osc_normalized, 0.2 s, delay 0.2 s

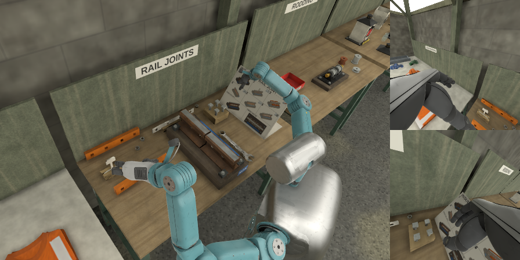R 518 -563 335, 27 12 -95, 28 -96 -4, 36, tips 15 21 124, 21 71 125, 4 73 125. L 548 331 604, 45 -54 -71, -77 -64 0, 96, tips 15 12 123, 21 -106 124, 4 -106 125. Base. Camera 192 715 1329, 28 -62 -74, -87 -49 8

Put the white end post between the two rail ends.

[0.138, 0.298, -0.049, -0.045, 0.040, 0.164, 0.31, 0.000, -0.017, 0.007, 0.000, 0.014, 0.004, 0.000, -0.007, 0.004, 0.000, 0.000, 0.000, 0.000, 0.000, 0.000, -1.00, 0.000, 0.000, 0.000, 0.000, 0.000, 0.000, 0.000, 0.000, 0.000, 0.000, 0.000, 0.000]
